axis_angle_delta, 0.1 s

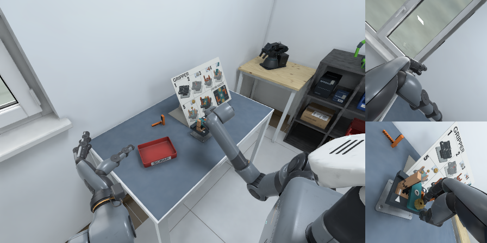R 499 -488 897, -5 -34 -94, 86 -50 13, 5, tips 16 32 123, 25 62 125, 6 44 75, -13 40 67. L 556 69 1204, 39 -92 -1, -91 -39 -14, 96, tips 17 13 122, 29 -106 123, 6 -107 125, -18 -107 121. Camera 198 255 1582, 42 -63 -65, -84 -55 0

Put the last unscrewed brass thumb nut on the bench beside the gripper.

right position: 0.0 -0.1 -0.1; rotation: 0.67 0.50 -0.55 0.1; gripper: 1.2; thumb: 0.0 -0.8 0.0; index: 0.0 0.6 0.0; middle: 0.0 0.0 0.0; ring: 0.0 0.0 0.0
left position: 0.0 -0.1 0.0; rotation: 0.87 -0.09 0.49 0.1
